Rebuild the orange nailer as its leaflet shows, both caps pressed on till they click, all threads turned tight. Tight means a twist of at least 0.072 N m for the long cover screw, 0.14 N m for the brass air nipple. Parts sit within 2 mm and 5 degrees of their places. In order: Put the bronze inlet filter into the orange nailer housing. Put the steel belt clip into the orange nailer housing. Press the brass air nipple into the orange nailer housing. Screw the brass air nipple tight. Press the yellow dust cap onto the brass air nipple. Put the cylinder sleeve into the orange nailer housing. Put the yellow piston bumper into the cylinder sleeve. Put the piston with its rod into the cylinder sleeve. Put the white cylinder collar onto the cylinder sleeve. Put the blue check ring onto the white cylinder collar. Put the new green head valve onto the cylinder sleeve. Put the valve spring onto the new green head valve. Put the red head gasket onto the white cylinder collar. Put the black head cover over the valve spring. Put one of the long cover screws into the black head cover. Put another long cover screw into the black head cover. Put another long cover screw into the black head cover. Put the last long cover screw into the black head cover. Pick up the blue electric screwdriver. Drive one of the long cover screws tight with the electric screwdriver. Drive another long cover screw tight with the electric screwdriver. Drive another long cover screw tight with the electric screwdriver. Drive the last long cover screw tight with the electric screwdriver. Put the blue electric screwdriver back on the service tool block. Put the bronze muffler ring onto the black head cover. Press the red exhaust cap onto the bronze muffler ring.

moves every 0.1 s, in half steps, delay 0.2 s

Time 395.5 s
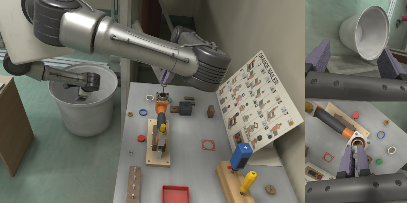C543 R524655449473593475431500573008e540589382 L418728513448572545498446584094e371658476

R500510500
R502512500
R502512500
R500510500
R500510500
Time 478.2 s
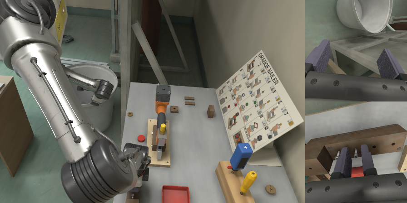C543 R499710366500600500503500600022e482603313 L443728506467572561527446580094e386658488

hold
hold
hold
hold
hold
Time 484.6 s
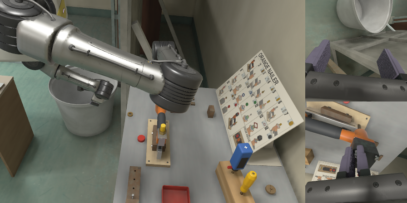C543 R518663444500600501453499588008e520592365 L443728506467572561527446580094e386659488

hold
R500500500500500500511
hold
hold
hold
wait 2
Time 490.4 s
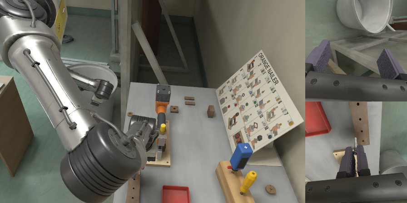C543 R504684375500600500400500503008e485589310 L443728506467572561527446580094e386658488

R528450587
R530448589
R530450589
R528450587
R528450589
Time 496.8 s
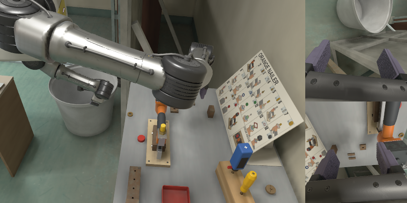C543 R550657431500600501400500497074e520584361 L443728506467572561527446580094e386658488

R565500420498494500500
R565500420500494498500e493492477
R565500418500496498500
R567498420500496498500
R567500420498494500500
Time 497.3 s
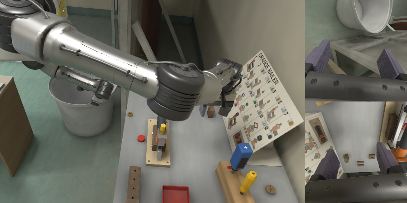C543 R568658409500600501400500492074e517584352 L443728506467572561527446580094e386658488

R565500420498494500500
R565500420500496498500
R562502425500496498500
R544514447
R525526471498498500500
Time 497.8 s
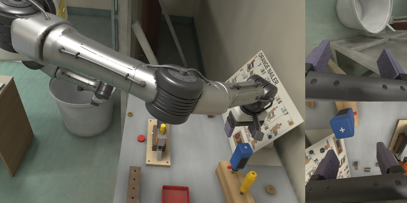C543 R586657387500600501401500487074e517586351 L443728506467572561527446580094e386658488

R511522489
R504508498
R502500500500500498500
hold
R500502500500500500480
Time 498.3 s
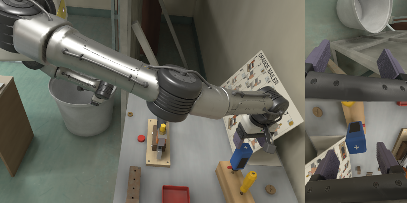C543 R591661381500600500401500486074e518590356 L443728506467572561527446580094e386658488

R500516500
R500530500500502500500
R500540502
R500542502
R500542502
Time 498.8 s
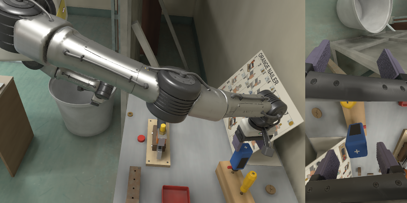C543 R591666381500600500401500487072e518592357 L443728506467572561527446580094e386658488

R500542500
R500538500
R500534500
R500520500
hold
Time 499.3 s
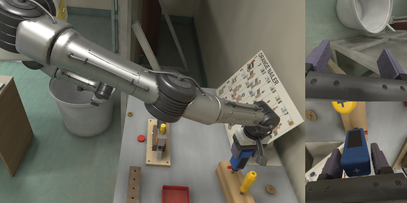C543 R591677381500600500401500486054e517599364 L443728506467572561527446580094e386658488

hold
R502500498500500500460
R502500500500500500460
R500500502500500500460
hold
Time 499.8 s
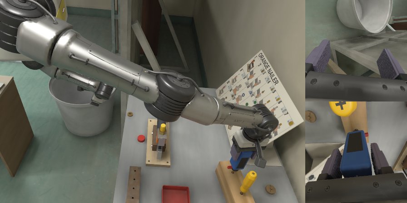C543 R591678381500600500401500487054e517601367 L443728506467572561527446580094e386658488

R500500498500500500460
R500500498500500500490
R500500500500500500490
R500500500500500500490
hold
hold
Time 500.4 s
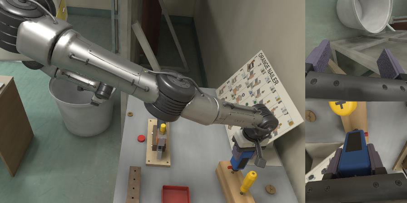C543 R591678381500600500401500487042e517601367 L443728506467572561527446580094e386658488

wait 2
R500474500e503474477
R500446500
R502430498
R502428498
R500428500
R496428504
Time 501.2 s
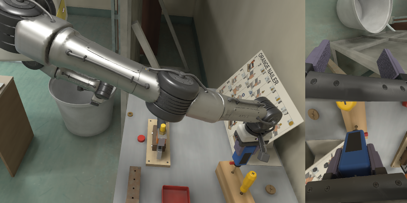C543 R591670381500600500401500486042e518594360 L443728506467572560527446580094e386658488

R486430516
R471432531500498500500e496452464
R457432549500496500500e494450466
R447432560500496500500e492458469
R441434565500496502500e496460480
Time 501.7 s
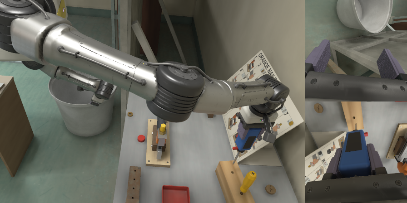C543 R588651384501600500401501486042e517582350 L443728506467572561527446580094e386658488

R439434565500496502500e496460486
R443430565500494500500e499460494
R441432565e500468498
R441430567502496502500e503466506
R441434567502494502500e506466513
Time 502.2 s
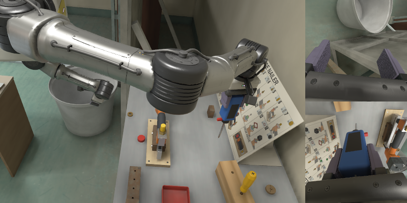C543 R572633401501600499402501482042e516571344 L443728506467572561527446580094e386658488

R441434567e506464517
R439440567500496500500e506466521
R434460574e512472535
R432482576
R443494565
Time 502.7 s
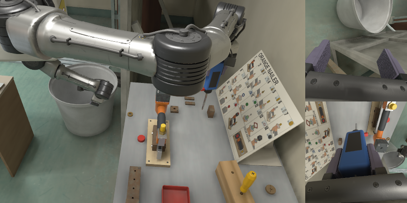C543 R556616419501600500402501478042e517562347 L443728506467572561527446580094e386658488

R459498547500500502500
R479498525
R493498509
hold
hold
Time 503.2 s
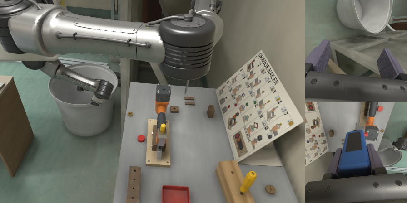C543 R543614434500600500403500477042e519560356 L443728506467572561527446580094e386658488

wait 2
R481502512
R461508527
R452510536
R452510536
R459512529
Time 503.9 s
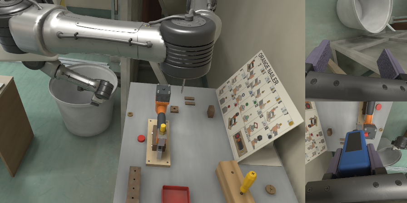C543 R538615436500600500403500478042e520560357 L443728506467572561527446580094e386658488

R470514520
R485510510
hold
R500498500
hold
